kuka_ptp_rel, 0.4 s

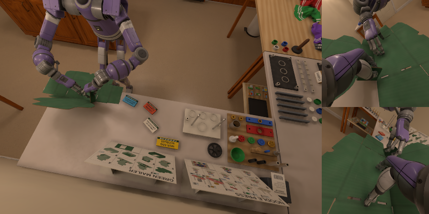R joints 66 31 -41 97 70 -74 -37, 500 -61 834, 2 3 -100, 23 97 4, 96, tips 15 -13 123, 21 105 124, 4 107 125, -13 107 122. L joints 80 40 -52 94 82 -68 -40, 535 104 874, 9 0 -100, -22 97 -2, 16, tips 12 -49 121, 21 -60 123, 4 -100 125, -12 -72 122. Torso joints 407. Base. Camera 987 593 1826, -42 -2 -91, -16 99 5

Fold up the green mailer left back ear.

R: PTP_REL {A1 0.05, A2 -0.04, A3 0.01, A4 -0.21, A5 0.07, A6 0.01, A7 -0.14}
R: GRIP(89.1)
R: SET_thumb({thumb_x -1.0, thumb_y 1.1, thumb_z 0.0})
R: SET_middle({middle_x -0.2, middle_y -1.2, middle_z 0.1})
L: PTP_REL {A1 -1.85, A2 0.10, A3 -2.03, A4 4.28, A5 -7.25, A6 1.69, A7 10.31}
L: GRIP(1.0)
